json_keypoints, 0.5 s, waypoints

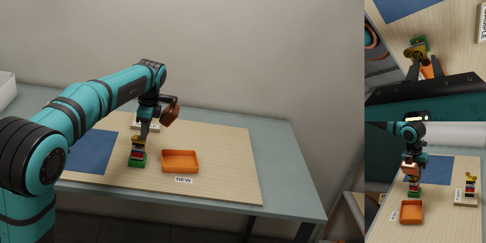R 637 -49 953, -1 0 -100, 99 14 -1, 30. Camera -322 -348 1652, 83 15 -53, 26 -96 13
{"arm": {"points": [638.0, -48.7, 1073.1, 612.6, -52.0, 953.2, 662.0, -45.2, 952.9]}}

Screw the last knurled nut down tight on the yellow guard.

{"arm": {"points": [637.5, -48.6, 1072.9, 633.5, -73.2, 952.9, 641.2, -24.0, 953.0]}}
